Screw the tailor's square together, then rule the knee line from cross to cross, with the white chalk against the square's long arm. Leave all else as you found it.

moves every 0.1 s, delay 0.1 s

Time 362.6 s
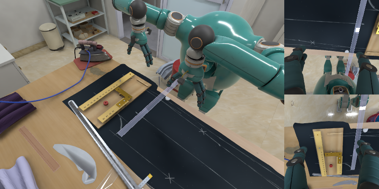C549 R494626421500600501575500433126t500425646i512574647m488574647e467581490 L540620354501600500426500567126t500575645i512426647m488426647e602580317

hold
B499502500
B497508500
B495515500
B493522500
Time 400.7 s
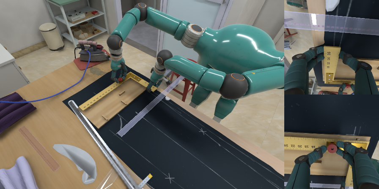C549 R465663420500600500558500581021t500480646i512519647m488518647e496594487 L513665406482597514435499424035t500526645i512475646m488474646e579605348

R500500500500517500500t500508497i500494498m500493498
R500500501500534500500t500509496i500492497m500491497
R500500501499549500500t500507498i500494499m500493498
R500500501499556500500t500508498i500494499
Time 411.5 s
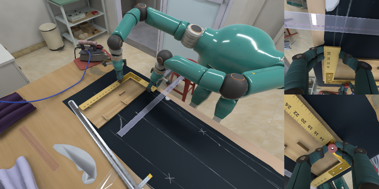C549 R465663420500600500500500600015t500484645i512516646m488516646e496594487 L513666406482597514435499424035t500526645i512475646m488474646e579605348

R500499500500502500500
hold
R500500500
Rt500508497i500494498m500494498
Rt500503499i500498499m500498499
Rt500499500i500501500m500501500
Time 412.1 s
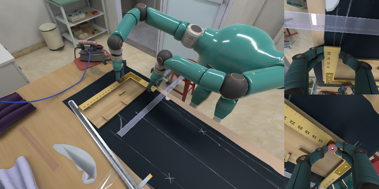C549 R465663420500600500505500600018t500482645i512517646m488517646e496594487 L513666406482597514435499424035t500526645i512475646m488474646e579605348

Rt500498500i500502500m500502500
Rt500497500i500503500m500503500
Rt500496500i500504500m500504500
Rt500495500i500505500m500506500
Rm500504500
hold
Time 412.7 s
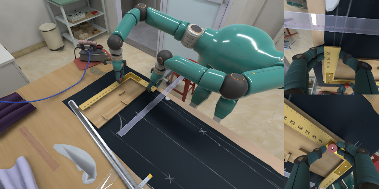C549 R465663420500600500505500600029t500476645i512523646m488523646e496594487 L513666406483597514435499424035t500526645i512475646m488474646e579605348

Rt500499500i500501501
R500500500500499500500
R500500500500492500500
R500500500500483500500
R501500500500466500500
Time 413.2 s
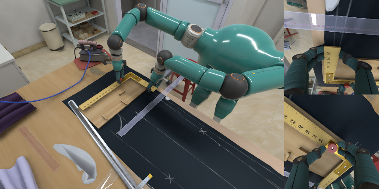C549 R465663420500600500496500600030t500476645i512523647m488523646e496594487 L513666406482597514435499424035t500526645i512475646m488474646e579605348

R501500500500451500500
R501500501500445501500
R500500501500443501500
R500499501500443500500
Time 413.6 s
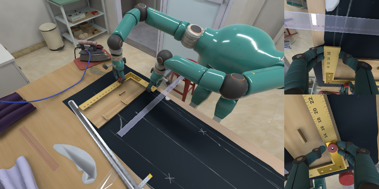C549 R465663420500600500431500573030t500476645i512523647m488523646e496595488 L513666406483597514435499424035t500526645i512475646m488474646e579605348

R500500501500443500500
R500500501500443501500
R500500501500443501500
R500500500501443500500
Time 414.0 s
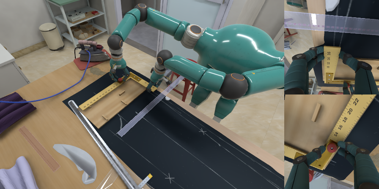C549 R465663420500600500400500496030t500476645i512523647m488523646e496595488 L513666406483597514435499424035t500526645i512475646m488474646e579605348

R500500500501443500500
R500500500500443500500e501497500
R499500501500443501500
R499499500500443501500
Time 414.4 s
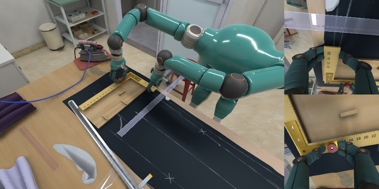C549 R465663421500600500438500422030t500476645i512523647m488523646e496594488 L513665406482597514435499424035t500526645i512475646m488474646e579605348

R499500501500443500500
R499500500500442500500
R499500500500443500500
R500500499500443501500
